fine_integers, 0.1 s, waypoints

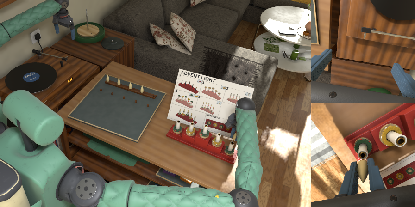R 761 -601 153, 0 0 -100, 23 97 0, 18. L 860 544 291, 0 0 -100, 0 100 0, 110. Camera -398 -708 1361, 66 32 -69, 49 -87 6
76062,-60074,15258,-3712,-31166,-23,1770,85965,54380,29063,-2,-31388,-7,11000

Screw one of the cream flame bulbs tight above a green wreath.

75728,-59927,14441,-3696,-31166,-38,926,85923,54400,29095,2,-31399,0,11000
